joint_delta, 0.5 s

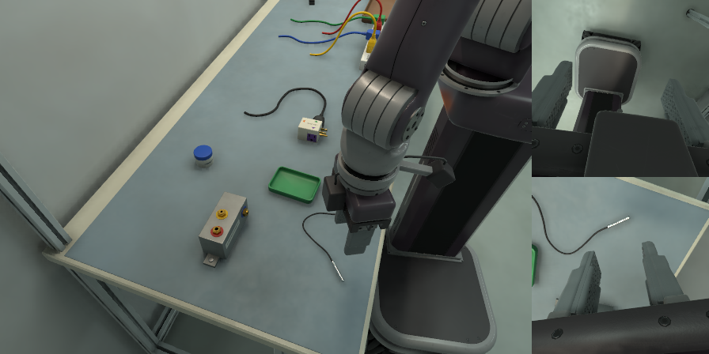R joints 36 6 49 95 0 30 39, 330 -382 980, -1 1 -100, 96 27 -1, 44. L joints -28 40 17 88 0 36 28, 450 -17 959, 0 0 -100, 0 -100 0, 94. Torso joints 778. Camera 630 -448 1420, -66 -13 -74, -16 99 -3

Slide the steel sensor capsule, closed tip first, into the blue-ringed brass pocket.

R505531519492499454901485
